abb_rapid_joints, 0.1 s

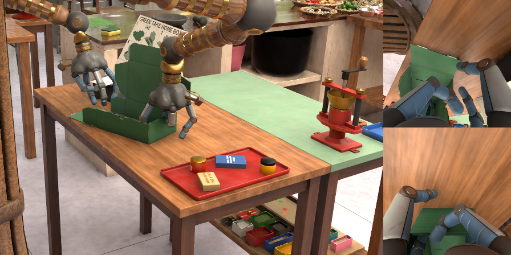R joints 26 78 -117 100 72 -64 -62, 581 -19 19, 0 4 -100, -81 59 3, 84, tips 0 -45 178, -26 -1 112, 1 59 179, -58 0 179. L joints 72 78 -117 108 82 -55 -71, 569 330 45, 5 -31 -95, 30 91 -28, 86, tips 0 45 179, -26 0 114, 0 -60 179, -59 0 179. Torso joints 415. Base. Camera -630 -1225 724, 69 63 -37, 68 -73 4
T_ROB_R: MoveAbsJ [25.6,78.0,-117.3,100.5,72.3,-63.9,-62.3], vmax, fine, tool0;
T_ROB_R: g_MoveTo 84.0;
T_ROB_R: Set_thumb [0.0,-44.6,178.5];
T_ROB_R: Set_index [-26.3,-0.9,112.2];
T_ROB_R: Set_middle [0.9,59.0,178.5];
T_ROB_R: Set_ring [-57.9,-0.1,178.6];
T_ROB_L: MoveAbsJ [72.4,77.5,-117.2,107.6,82.2,-55.3,-71.4], vmax, fine, tool0;
T_ROB_L: g_MoveTo 85.6;
T_ROB_L: Set_thumb [0.0,44.9,178.8];
T_ROB_L: Set_index [-26.2,0.0,113.5];
T_ROB_L: Set_middle [0.0,-60.4,179.0];
T_ROB_L: Set_ring [-59.4,-0.2,179.3];
Set_torso [414.8];
Set_base [0.0,0.0,0.0];

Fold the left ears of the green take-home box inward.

T_ROB_R: MoveAbsJ [23.9,77.6,-118.2,99.0,71.8,-65.0,-61.6], vmax, fine, tool0;
T_ROB_R: g_MoveTo 82.8;
T_ROB_R: Set_thumb [0.0,-44.7,178.5];
T_ROB_R: Set_index [-25.4,-0.9,118.3];
T_ROB_R: Set_middle [3.7,57.1,179.7];
T_ROB_R: Set_ring [-60.9,-1.6,180.1];
T_ROB_L: MoveAbsJ [72.3,76.6,-117.5,108.0,82.1,-54.0,-75.9], vmax, fine, tool0;
T_ROB_L: g_MoveTo 85.3;
T_ROB_L: Set_thumb [0.0,45.5,179.1];
T_ROB_L: Set_index [-26.2,0.0,114.1];
T_ROB_L: Set_middle [0.0,-60.0,178.9];
T_ROB_L: Set_ring [-59.6,-0.3,179.3];
